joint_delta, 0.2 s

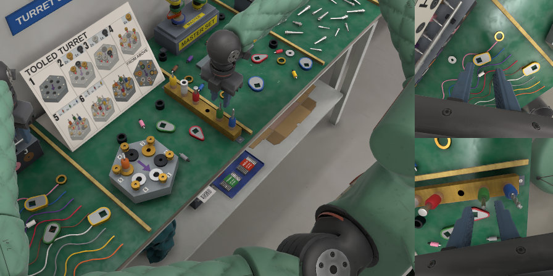R joints 116 29 -111 120 -75 73 -17, 608 -1 125, 0 0 -100, -98 -20 0, 32. L joints 121 63 -114 93 104 -93 -28, 785 513 230, 0 0 -100, -82 -57 0, 29. Torso joints 450. Base. Camera -23 643 1198, 42 -40 -82, -67 -74 2

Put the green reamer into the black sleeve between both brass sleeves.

R500500501499502501499500 L500500500501500500501500 B500500500
